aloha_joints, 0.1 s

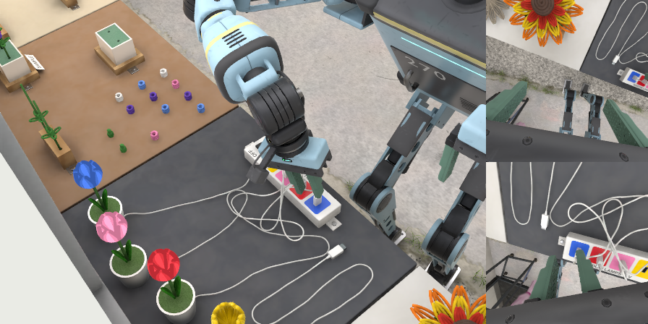R joints 135 29 -99 101 -67 75 53, 479 -55 900, -13 25 -96, 25 -93 -27, 27. L joints 160 44 -94 102 -59 106 -119, 449 218 1101, 0 0 -100, 0 -100 0, 110. Torso joints 322. Base. Camera 945 307 1718, -41 -47 -78, -69 72 -7
[2.790, 0.768, -1.634, 1.776, -1.024, 1.846, -2.071, 1.00, 2.365, 0.500, -1.722, 1.760, -1.177, 1.303, 0.926, 0.24, 0.322, 0.000, 0.000, 0.000]

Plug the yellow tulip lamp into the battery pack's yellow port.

[2.788, 0.768, -1.635, 1.778, -1.025, 1.844, -2.070, 1.00, 2.350, 0.273, -1.773, 1.468, -1.035, 1.434, 1.061, 0.24, 0.323, 0.000, 0.000, 0.000]
